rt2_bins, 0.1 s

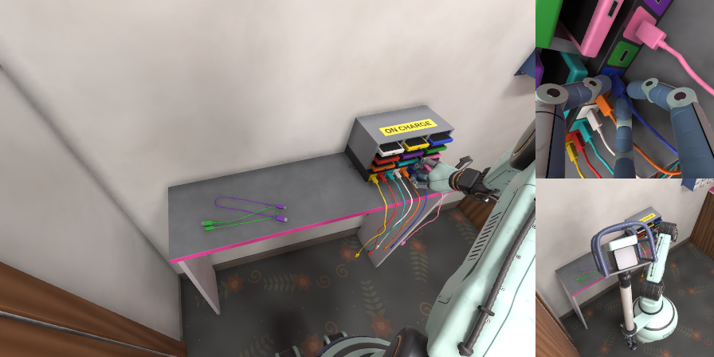R 452 -469 875, 75 -1 -66, -66 -3 -75, 15, tips 0 -25 146, 10 6 144, -9 4 143. Base. Head -15 50. Camera 47 190 1524, 62 -17 -77, -26 -97 0

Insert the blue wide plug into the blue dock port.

0 128 128 128 128 128 128 207 128 129 130 129 128 129 126 129 129 128 128 128 128 128
